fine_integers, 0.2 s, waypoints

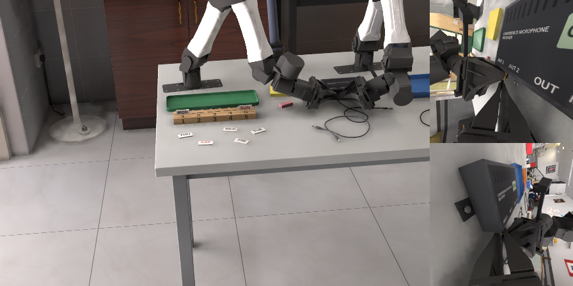R 299 109 805, 12 92 -37, 3 36 93, 8. L 324 120 807, -20 -88 -44, 3 44 -90, 4. Camera 2025 -494 1624, -87 12 -48, 16 99 -5
29871,10858,80534,1390,25274,17214,823,32357,12047,80692,-1934,-25366,15675,350

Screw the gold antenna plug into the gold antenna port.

29871,10858,80534,1390,25274,17214,0,32387,12051,80686,-1942,-25370,15672,0
